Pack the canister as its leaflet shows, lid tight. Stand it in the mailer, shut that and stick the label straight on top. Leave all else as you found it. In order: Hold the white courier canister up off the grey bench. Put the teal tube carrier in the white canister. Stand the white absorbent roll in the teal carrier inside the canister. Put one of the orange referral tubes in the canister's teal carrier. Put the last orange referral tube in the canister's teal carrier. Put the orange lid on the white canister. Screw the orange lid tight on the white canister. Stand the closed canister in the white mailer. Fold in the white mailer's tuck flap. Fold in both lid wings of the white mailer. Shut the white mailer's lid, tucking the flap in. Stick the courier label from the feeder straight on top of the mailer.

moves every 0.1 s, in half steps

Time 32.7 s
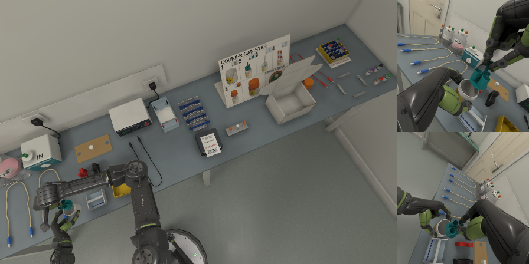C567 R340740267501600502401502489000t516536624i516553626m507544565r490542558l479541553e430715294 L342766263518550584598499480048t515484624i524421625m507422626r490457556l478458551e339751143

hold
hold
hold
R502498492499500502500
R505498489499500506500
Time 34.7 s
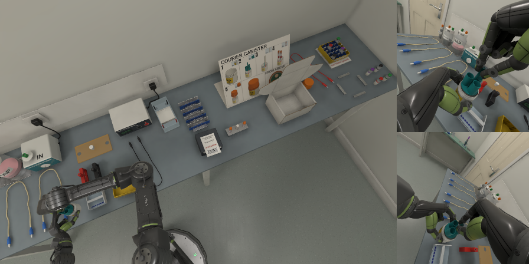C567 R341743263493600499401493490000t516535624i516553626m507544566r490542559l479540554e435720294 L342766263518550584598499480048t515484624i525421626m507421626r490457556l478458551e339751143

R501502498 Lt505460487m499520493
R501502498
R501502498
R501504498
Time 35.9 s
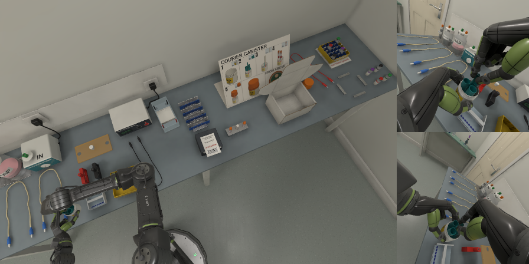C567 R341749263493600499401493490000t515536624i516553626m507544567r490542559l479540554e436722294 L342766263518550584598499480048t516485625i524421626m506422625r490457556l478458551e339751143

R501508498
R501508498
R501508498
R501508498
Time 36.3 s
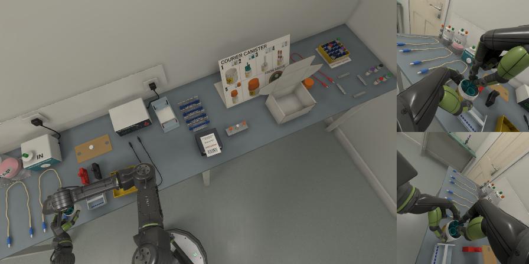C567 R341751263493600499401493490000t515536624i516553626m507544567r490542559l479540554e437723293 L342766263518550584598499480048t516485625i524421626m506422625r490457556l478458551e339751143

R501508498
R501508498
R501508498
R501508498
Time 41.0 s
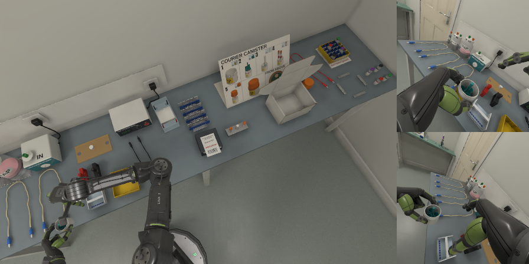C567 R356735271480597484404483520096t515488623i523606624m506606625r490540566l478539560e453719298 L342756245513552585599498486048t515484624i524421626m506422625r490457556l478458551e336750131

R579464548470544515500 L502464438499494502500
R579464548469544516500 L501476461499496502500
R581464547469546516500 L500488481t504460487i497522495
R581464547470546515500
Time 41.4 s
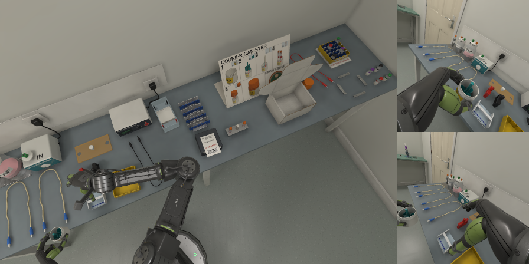C567 R373727282461588473419481555096t515488623i523606624m506606625r490540566l478539560e481712297 L342752238511552585599498489048t515484624i523421626m506422625r490457556l478458551e335747125

R581464547472546516500
R581464544471546517500
R582462543469546516500 L500498496
R580462542469544516500e583374422
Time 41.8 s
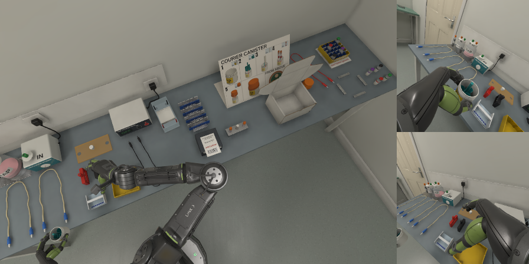C567 R389719292441575471445488582096t515488623i523606624m506606625r490540566l478539560e506686286 L342752238511552585599498489048t515484624i523421625m505422625r490457556l478458551e335747125

R574464540473542514500e564408422
R564470534477536514500e547438430
R547480524482526510500e530464450
R530486516490516505500
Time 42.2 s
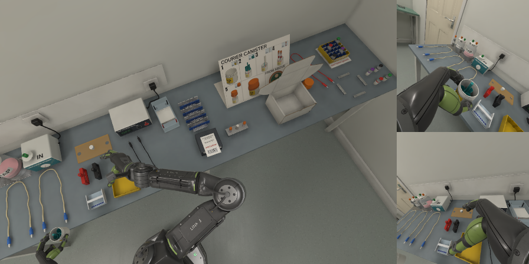C567 R401713298428565475466499594096t515488623i523606624m506606625r490540566l478539560e517671271 L342752238511552585599498489048t515484624i523421625m505422625r490457556l478458551e335747125

R513492506495508501500
R503496499
hold
hold
Lt502460487
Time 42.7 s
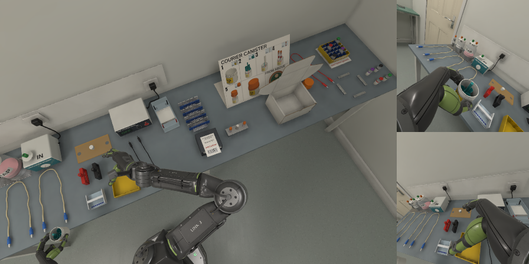C567 R402713299427564476468500595096t515488623i523606624m506606625r490540566l478539560e518670269 L342752238511552585599498489048t515484624i523421625m505422625r490457556l478458551e335747125

hold
R498498496
hold
hold
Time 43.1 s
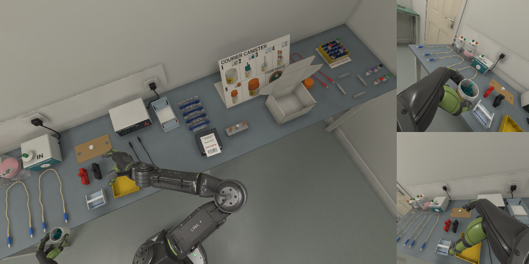C567 R402713299427564476468500595096t515488623i523606624m506606625r490540566l478539560e518670269 L342752238511552585599498489048t514484624i523421625m505422625r490457556l478458551e335747125

hold
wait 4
B499497496
B497490489
B494482479
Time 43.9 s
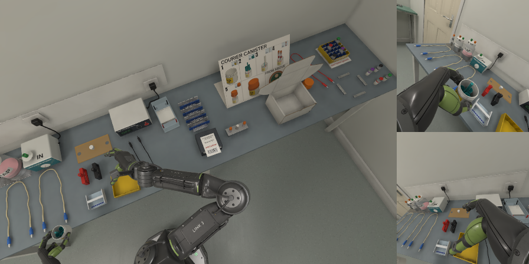C567 R406713301427565477470500595096t515488623i523606624m506606625r490540566l478539560e521670269 L345752241513552584599498486048t514484624i523421625m505422625r490457556l478458551e335747128

B492474470
B489467461
B486460454
B484455448
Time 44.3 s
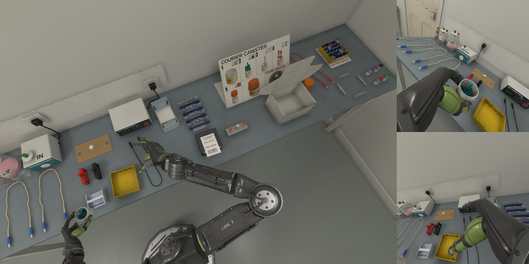C567 R437713313425564487482500598096t515488623i523606624m506606625r490540566l478539560e543670267 L369752261523552582597498474048t514484624i523421625m505422625r490457556l478458551e343747147

R504498498 B482451442
B481447437
B480444434
B479443432
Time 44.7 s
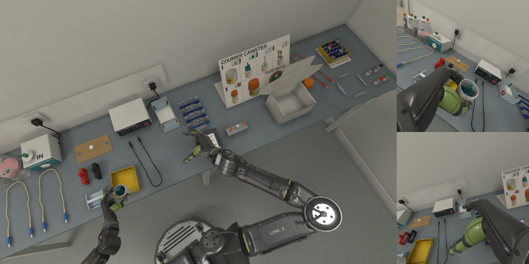C567 R485713323423564501502500600096t515488623i523606624m506606625r490540566l478539560e580670257 L409752285539552576590498456048t514484624i523421625m505422625r490457556l478458551e361747178

B478443431
B478443432
B479444435
B481447438
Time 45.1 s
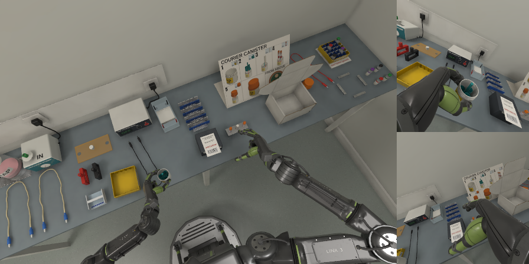C567 R539713322425564517522500598096t515488623i523606624m506606625r490540566l478539560e617670239 L456752301553552567579498438048t514484624i523421625m505422625r490457556l478458551e386747206

B483452442
B485457448
B487462455
B489468463
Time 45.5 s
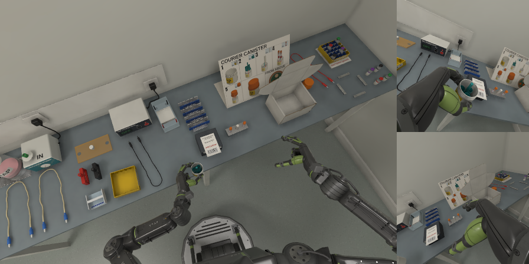C567 R576713315429564528537500593096t515488623i523606624m506606625r490540566l478539560e643670220 L491752307563552558568498427048t514484624i523421625m505422625r490457556l478458551e410747224

B492475472
B494483481
B497491489
B500497497
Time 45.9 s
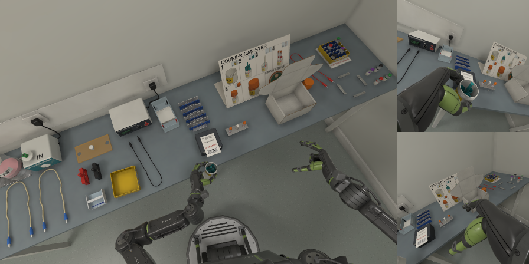C567 R590713311430564532542500591096t515488623i523606624m506606625r490540566l478539560e653670211 L504752307566552554565499424048t514484624i523421625m505422625r490457556l478458551e420747230

B501496503
B502490506
B503484507
B505478509
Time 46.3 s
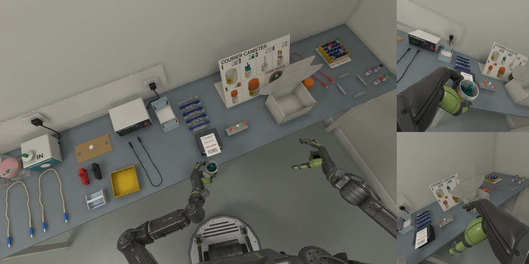C567 R590713314430565531540500592096t515488623i523606624m506606625r490540566l478539560e656670214 L506752309565552556566498425048t514484624i523421625m505422625r490457556l478458551e424747231

B505473512
B506468515
B507464517
B509460518
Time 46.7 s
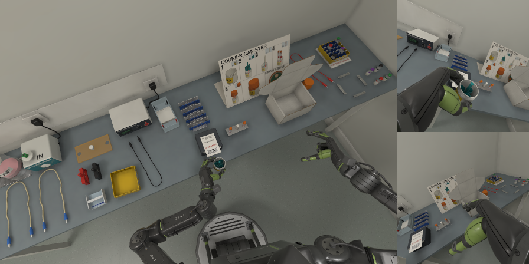C567 R599713323429564527536500593096t515488623i523606624m506606625r490540566l478539560e668670225 L515752314562552559569498428048t514484624i523421625m505422625r490457556l478458551e435747232

B510456520
B510452522
B510449524
B511446525
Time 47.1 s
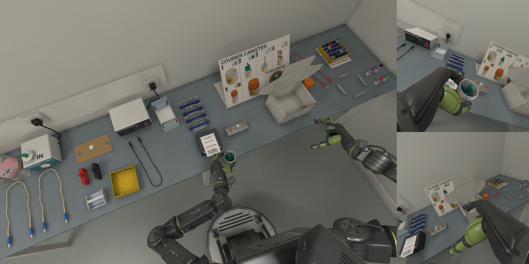C567 R611713337427564522529500596096t515488623i523606624m506606625r490540566l478539560e686670243 L527752322558552563574498433048t514484624i523421625m505422625r490457556l478458551e453747234

B512444526
B513442527
B513441527
B513439528
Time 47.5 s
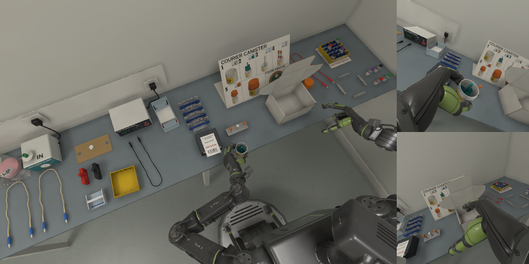C567 R624713354425564516521500598096t515488623i523606624m506606625r490540566l478539560e705670266 L541752332552552567580498439048t514484624i523421625m505422625r490457556l478458551e474747238

B514439528
Lt505460487m500520494 B514439529
B513439528
B513440528
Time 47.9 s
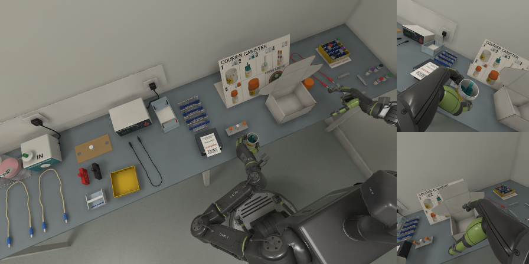C567 R635713373424564510512500599096t515488623i523606624m506606625r490540566l478539560e724670293 L555752344546552572585498447048t515484624i523421625m506422625r490457556l478458551e496747245

B513442527
B512443526
B511445525
B511449524
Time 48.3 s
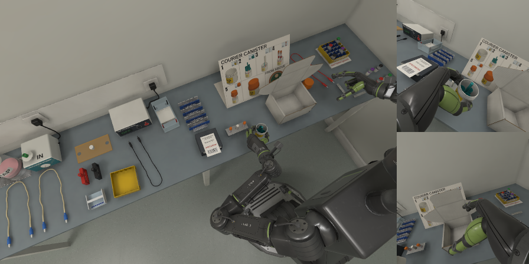C567 R644713392423564503504500600096t515488623i523606624m506606625r490540566l478539560e739670319 L566752356540552575589498454048t515484624i523421625m506422625r490457556l478458551e516747252

B510452522
B509455520
B509459519
B508464517
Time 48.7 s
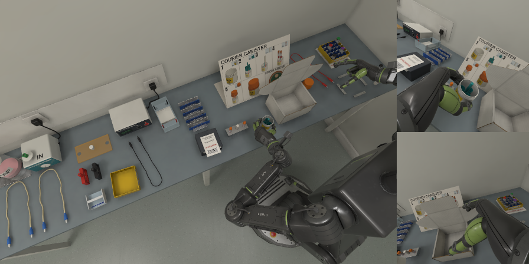C567 R650713406423564499498500600096t515488623i523606624m506606625r490540566l478539560e750670341 L574752366536552577591498459048t515484624i523421625m506422625r490457556l478458551e531747260

B506468515
B505473512
Lt503460487 B505478510
B504484508
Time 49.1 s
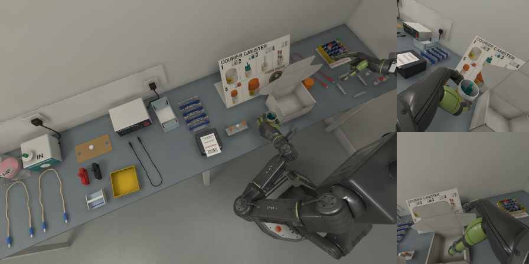C567 R653713415423564496495500600096t515488623i523606624m506606625r490540566l478539560e756670354 L579752372533552579593498462048t515484624i523421625m506422625r490457556l478458551e540747265

B502489506
B501494503
hold
hold
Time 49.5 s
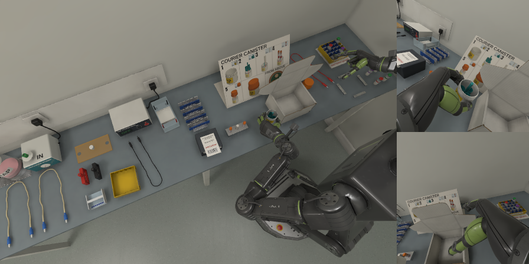C567 R653713417424564495494500600096t515488623i523606624m506606625r490540566l478539560e757670358 L580752373532552579593498463048t515484624i523421625m506422625r490457556l478458551e543747266

hold
hold
hold
hold
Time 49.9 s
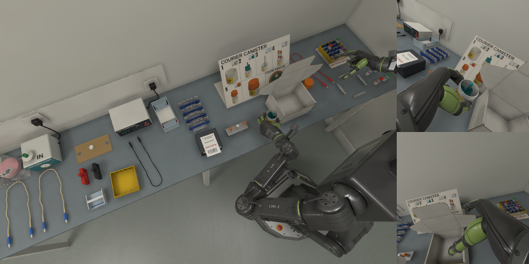C567 R653713417424564495494500600096t515488623i523606624m506606625r490540566l478539560e757670358 L580752373532552579593498463048t515484624i523421625m506422625r490457556l478458551e543747266

hold
hold
hold
Lt502460487i499522495
hold
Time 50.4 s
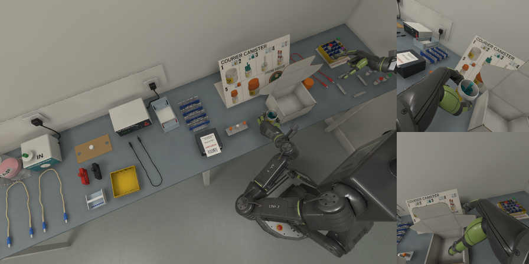C567 R653713417424564495494500600096t515488623i523606624m506606625r490540566l478539560e757670358 L580752373532552579593498463048t515484624i523421625m506422625r490457556l478458551e543747266

hold
R485504493498494499500t500505501i500497501m500498500 L502506492
R468512487497488498500t500516501i500485501m500488500 L509514485
R446522481495480497500t500515501m500488500 L516528477
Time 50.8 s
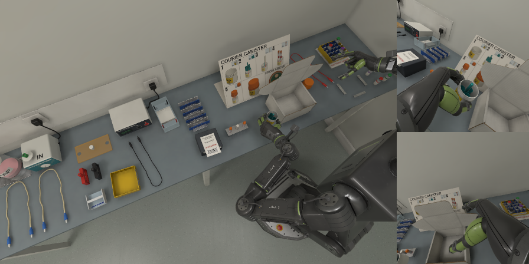C567 R650714415424565491489501599091t515495624i523599626m506602625r490540566l478539560e756671361 L581754372532552579593498463048t513484624i524422625m506422625r490457556l478458551e543748265

R427530474494474494500t500512500i500489500m500488500 L523538470
R409534466496472491500t500513500i500490500m500488500 L525542466
R401536459500472488500t500507500i500489500m500488500 L524540468e517514473
R399536455503474488500t500506500m500489500e414654595 L518532474e511508481
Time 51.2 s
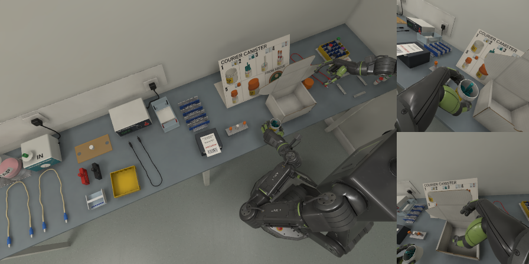C567 R632722408432569474470506595058t515511624i523583626m506585625r490540566l478539560e747692381 L586763365532552579593498463048t513484624i524422625m506422625r490457556l478458551e547752258

R394536452508478486500t500504500m500495500e385642585 L511520481
R393536449513480482500t500501500m500499500 L506510490t505460487
R393536449514482481500t500506500i500497500m500498500r500501499l501500499
R395536450515486479500t500501500i500499500m500499500r499500500l501500500
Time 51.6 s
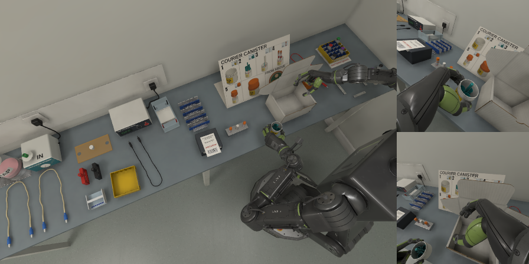C567 R610731399445578470456503590050t515514624i523579626m506580625r490540565l479539559e719719397 L588766363532552579593498463048t514485624i524422625m506422625r490457556l478458551e549753256

R395538450519488476500t500505499i500497499m500496499r500500499l500500499
R395540453522488476500t500499500i501501500m500499500r500500501l500500501e348522520
R396542456522488476500
R397544461521490473500m500501500
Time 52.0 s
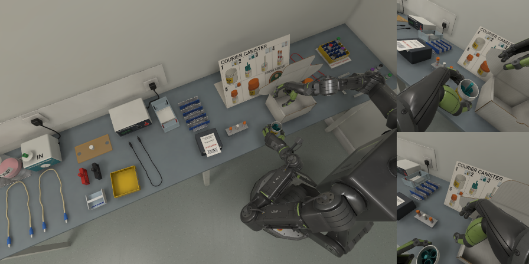C567 R587741389463591478449500586047t515516624i524578625m506578625r490540566l479539560e685725401 L588766363532552579593498463048t514485624i524422625m506422625r490457556l478458551e549753256

R397546465521490473500m500501500
R397550470521490473500
R400554476521490473500e377482463 Lt506460487
R410554483520492475500e392470462 L501498498
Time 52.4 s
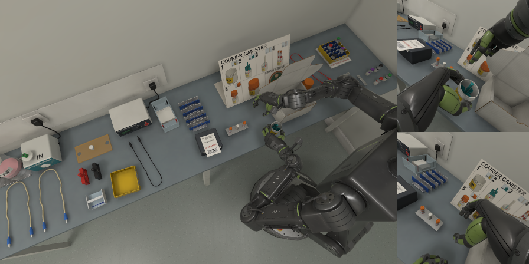C567 R565753383486599491442499581048t515515624i524579626m506579625r490540566l479539560e656724395 L587766363532552579593498463048t514485624i524422625m506422625r490457556l478458551e549753256

R420548489516492477500
R441536492512492484500
R464524497505496491500
R486512501502498497500
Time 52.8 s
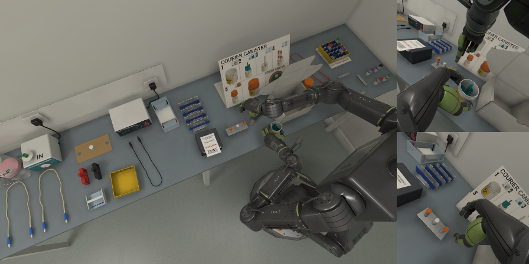C567 R551762382500600500438500578048t515515624i524579626m506579625r490540566l479539560e640720387 L587766363532552579593498463048t516485624i524422625m506422625r490457556l478458551e549753256

hold
hold
R503498499
hold
hold
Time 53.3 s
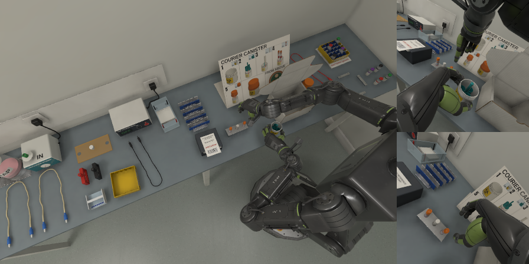C567 R551763382500600500437500578048t515515624i524579626m506579625r490540566l479539560e640720386 L587766363532552579593498463048t516485624i524422625m506422625r490457556l478458551e549753256

hold
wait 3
R506498501 L504498500
hold
hold
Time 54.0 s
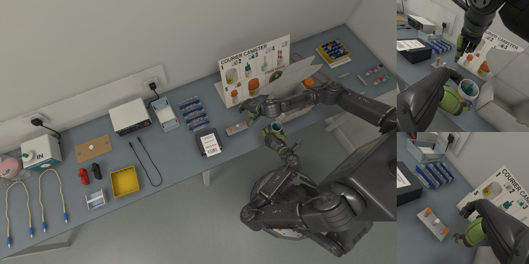C567 R551763382500600500437500578048t515515624i524579626m506579625r490540566l479539560e640720386 L588766363532552579593498463048t516485624i524422625m506422625r490457556l478458551e549753256

hold
R494502494t500511500i500489500m500489500
R485510486t500512500i500488500m500488500 Lt503460487
R475524476t500512500i499487500m500488500
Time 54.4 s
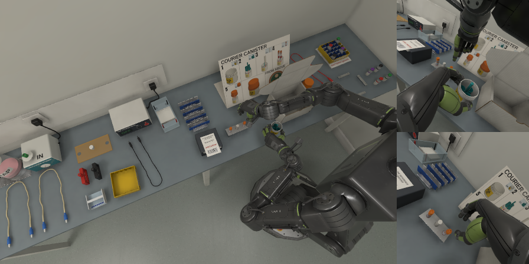C567 R549765380500600500437500578028t515525625i524568626m506569625r490540566l479539560e638721385 L588766363532552579593498463048t516485624i524422625m506422625r490457556l478458551e549753256

R467534470t500511500i499487500m500488500e468502469
R470542472t500510500i500494500m500490500e468486476
R477544479501500503500t500503500i500494500m500495500e474484482
R489542491t500502500i500498500e488500486
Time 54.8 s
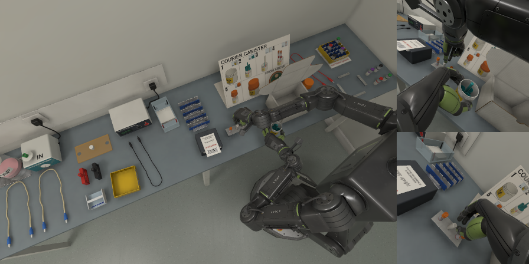C567 R542775375500600500437500578009t515534625i524559626m506558625r490540566l479539560e632719379 L587766363532552579593498463048t515485624i524422625m506422625r490457556l478458551e549753256

R499536497t500504499i500495499m500498499r500500499l500500499e496514488
R503526499t500503500i500498500m500498500r499500500e498512492
R503514499t500504499i500497499m500498499r500500499
R503506499t501509497i499494498m500496498r500500498l500500498
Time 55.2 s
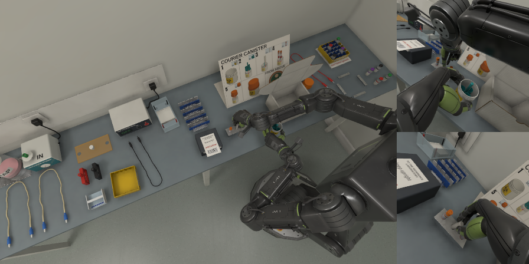C567 R542780375500600500437500578007t515535625i524557626m506558625r490540565l479539559e631721378 L588766363532552579593498463048t515485624i524422625m506422625r490457556l478458551e549753256

Rr500500497l501500497
R503498499t501507498i499496499r500500497
Rt501508497m500495498r500500497l501501498
Rt501510497i499495498r500500497l500500498
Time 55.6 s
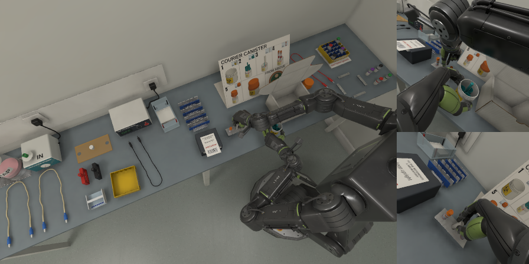C567 R542780374500600500437500578006t516536624i524556626m506557625r490540562l479540556e631722377 L588766363532552579593498463048t515485624i524422625m506422625r490457556l478458551e549753256

Rr500500497l500500498
Rr500500497l500500498
Rm499494498r500501497l500501498
Rt500511497l500501498
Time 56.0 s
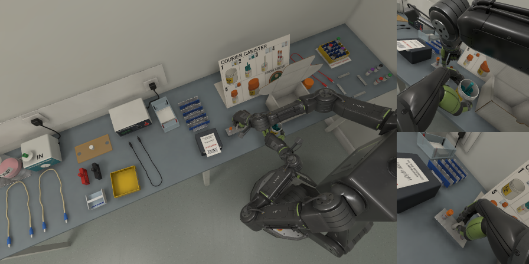C567 R542780374500600500437500578005t516536624i524555625m506558626r490540558l478541553e631722378 L588766363532552579593498463048t515485624i524422625m506422625r490457556l478458551e549753256

Rt500510497m500493497l500501498
Rt500509497i499497499m500494497r500501499
Rt500508497i499498499l500501499
Rm500493496r500501499 L502498501
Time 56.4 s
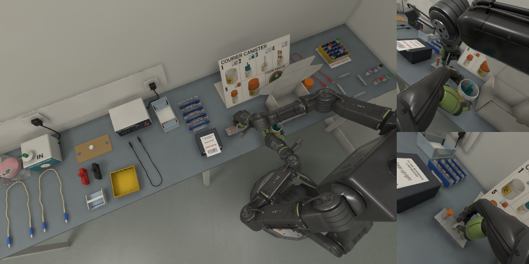C567 R542780374500600500437500578005t516536624i524555625m506558625r490542557l478542551e631722378 L588766363532552579593498463048t515485624i524422625m506422625r490457556l478458551e549753256

R503492499t500509497i498496499r499501499 L499492506
R502482501r499501499 L493482512
R501466503503496499500t499508498i499496499m500495498 L486468519
R500452504503492499500t499507498i499497499r500501500 L479456527
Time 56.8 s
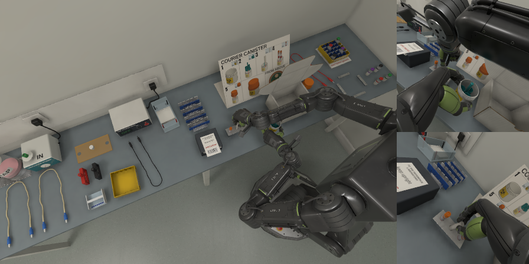C567 R542775375500600501436499577006t516536624i524555625m506558625r490542556l478542551e631720378 L585761367532552579593498463048t515485624i524422625m506422625r490457556l478458551e547752259

R497436510507480500500 L476452532
R493426515511468497500 L477454530
R490420520514458497500e508448529 L482466522e485478528
R491414523515450498500e514444532 L489476514
